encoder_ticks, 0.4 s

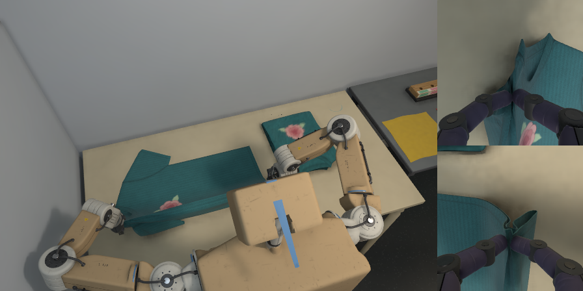R joints 108 19 -122 118 -61 -18 5, 402 -183 143, 34 0 -94, -94 0 -34, 2, tips 0 -11 144, 0 7 143. L joints 106 72 -119 111 -59 -13 -54, 403 444 144, 34 0 -94, 94 0 34, 0, tips 0 10 144, 0 -6 143. Torso joints 535. Base. Camera -274 209 1409, 59 -15 -80, -28 -96 -3
3272,2269,656,3392,1350,1846,2107,2,0,-11,144,0,7,143,3259,2870,693,3313,1379,1901,1429,0,0,10,144,0,-6,143,535,0,0,2048

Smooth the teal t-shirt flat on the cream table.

3208,2247,624,3426,1359,1752,2156,0,0,14,130,0,-24,122,3214,2909,640,3353,1463,1840,1402,0,0,-15,129,0,26,121,535,0,0,2048
